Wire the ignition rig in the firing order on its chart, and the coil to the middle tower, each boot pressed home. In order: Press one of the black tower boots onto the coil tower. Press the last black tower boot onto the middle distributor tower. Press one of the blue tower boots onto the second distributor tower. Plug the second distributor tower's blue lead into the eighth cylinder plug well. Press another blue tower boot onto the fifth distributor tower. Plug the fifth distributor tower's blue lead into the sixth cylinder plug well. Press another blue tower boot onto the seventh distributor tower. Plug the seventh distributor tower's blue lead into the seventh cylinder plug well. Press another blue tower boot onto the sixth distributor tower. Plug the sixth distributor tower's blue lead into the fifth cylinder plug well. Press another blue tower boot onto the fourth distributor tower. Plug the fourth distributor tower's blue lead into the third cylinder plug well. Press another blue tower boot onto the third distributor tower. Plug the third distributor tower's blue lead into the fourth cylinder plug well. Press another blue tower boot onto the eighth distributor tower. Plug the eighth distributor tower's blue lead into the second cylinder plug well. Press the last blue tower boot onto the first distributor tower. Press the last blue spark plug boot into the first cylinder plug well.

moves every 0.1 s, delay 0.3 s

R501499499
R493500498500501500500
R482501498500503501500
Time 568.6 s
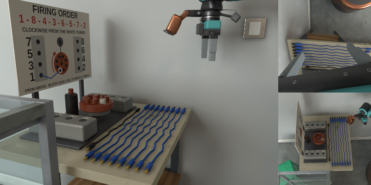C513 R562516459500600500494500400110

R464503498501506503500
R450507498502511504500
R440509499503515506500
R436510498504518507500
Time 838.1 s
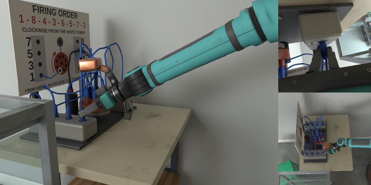C513 R449561437414550506492499400015

R499499500
hold
hold
hold
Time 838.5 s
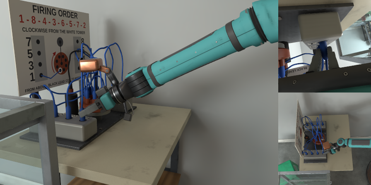C513 R450561437413550507492500400015

hold
R499497499500500499500
R499496499
R499495499
hold
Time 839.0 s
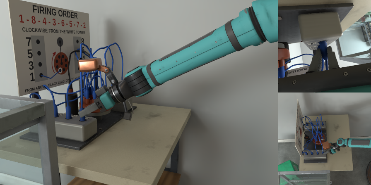C513 R449561437414550506492499400015

hold
hold
R501498499500500500500
hold
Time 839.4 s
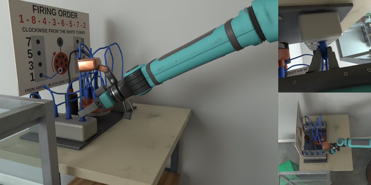C513 R449561437415552506492499400015

hold
hold
R501498499500500500510
R501498499500500500507
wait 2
R503497499
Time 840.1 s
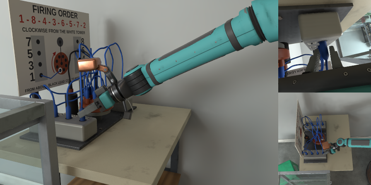C513 R449561437415552506492499400024

R510493499500501500500
R519489498500503499500
R532485497499504498500
R540482498498505496500
R546479500497506493500
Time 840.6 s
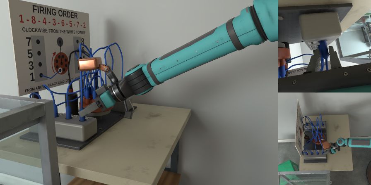C513 R451560437415552507492499400022

R545477502497507491540
R542478502497509490540
R537480500497511491540
R535486497498513492540
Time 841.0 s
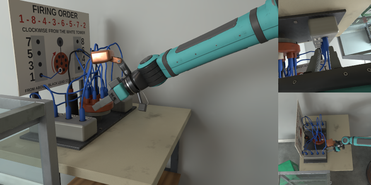C513 R464554437418556510486497401022

R533490495498514493539
R533489496499515494500
R533483499500515495500
R536477502501516496500
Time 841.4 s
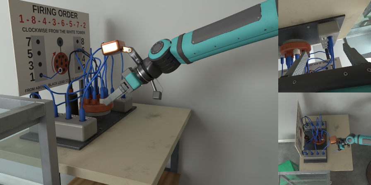C513 R477549436426565518473496404102

R538473503501516496500
R537473504501514497500
R533476503501512498500
R526482501501508499500
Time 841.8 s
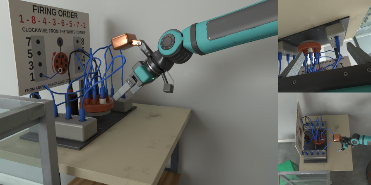C513 R488543436434569531455497411110

R518488500500505499500
R510494499
R505497500500501499500
hold
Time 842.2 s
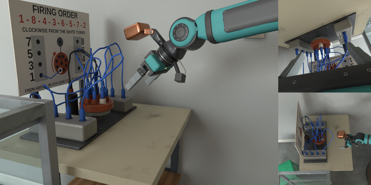C513 R499536437440570539444499417110

hold
hold
hold
hold
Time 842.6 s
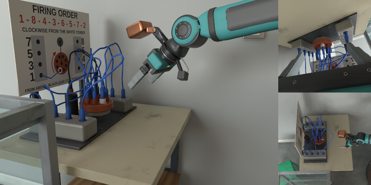C513 R501535438442571540443500418110

hold
hold
hold
hold
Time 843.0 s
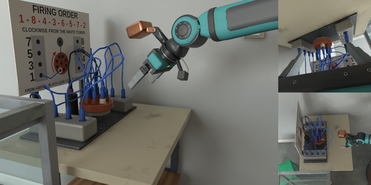C513 R501535438442571540443500418110

hold
hold
hold
hold
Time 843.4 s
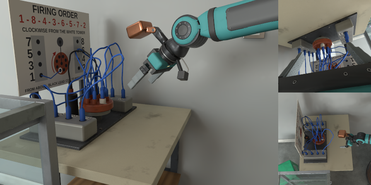C513 R501535438442571540443500418110

done
